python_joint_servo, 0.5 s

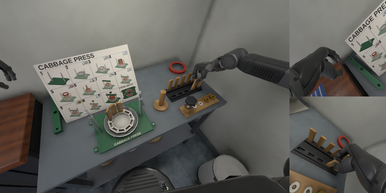R joints 93 69 -103 90 86 -41 7, 538 -391 105, 0 0 -100, 96 28 0, 4, tips 15 36 124, 24 55 126, 6 55 125, -9 40 61, -21 40 55. L joints 107 79 -92 99 79 -68 26, 491 448 257, 0 0 -100, -100 -7 0, 29, tips 15 -25 124, 23 -69 125, 6 -69 125, -10 -40 66, -21 -39 60. Torso joints 292. Base. Head -9 49. Camera 88 -12 576, 62 -10 -78, -16 -99 1
right.servo_j([1.616, 1.200, -1.796, 1.563, 1.505, -0.708, 0.114])
right.gripper.move(0.004)
right.move_thumb(0.015, 0.036, 0.124)
right.move_index(0.024, 0.055, 0.126)
right.move_middle(0.006, 0.055, 0.125)
right.move_ring(-0.009, 0.040, 0.061)
right.move_little(-0.021, 0.040, 0.055)
left.servo_j([1.868, 1.381, -1.611, 1.736, 1.376, -1.186, 0.461])
left.gripper.move(0.029)
left.move_thumb(0.015, -0.025, 0.124)
left.move_index(0.023, -0.069, 0.125)
left.move_middle(0.006, -0.069, 0.125)
left.move_ring(-0.010, -0.040, 0.066)
left.move_little(-0.021, -0.039, 0.060)
torso.move(0.292)
base.move(0.000, 0.000, 0.000)
head.move(-0.159, 0.855)

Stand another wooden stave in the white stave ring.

right.servo_j([1.826, 1.207, -1.790, 1.660, 1.438, -0.927, 0.346])
right.gripper.move(0.000)
right.move_thumb(0.017, 0.055, 0.117)
right.move_index(0.021, 0.045, 0.122)
right.move_middle(0.006, 0.046, 0.121)
right.move_ring(-0.009, 0.041, 0.058)
right.move_little(-0.021, 0.041, 0.052)
left.servo_j([1.876, 1.381, -1.605, 1.735, 1.380, -1.196, 0.458])
torso.move(0.288)
